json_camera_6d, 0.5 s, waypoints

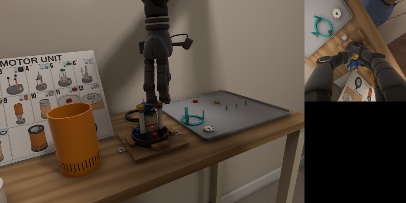R 25 -9 548, 7 94 32, -29 33 -90, 2, tips 0 -18 175, 15 -3 174, -15 17 178. Base. Camera 307, -7 -94 -32
{"arm": {"position": [0.025, -0.009, 0.548], "rotation": [0.956, 0.031, -0.293, -0.287, 0.329, -0.900], "gripper": 0.002, "thumb": [0.000, -0.018, 0.175], "index": [0.015, -0.003, 0.174], "middle": [-0.015, 0.017, 0.178]}, "base": [0.000, 0.000, 0.000]}

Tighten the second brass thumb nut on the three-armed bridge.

{"arm": {"position": [0.024, -0.008, 0.546], "rotation": [0.859, 0.107, -0.501, -0.507, 0.312, -0.803], "gripper": 0.008, "thumb": [0.000, -0.021, 0.175], "index": [0.015, 0.000, 0.174], "middle": [-0.015, 0.020, 0.178]}, "base": [0.000, 0.000, 0.000]}
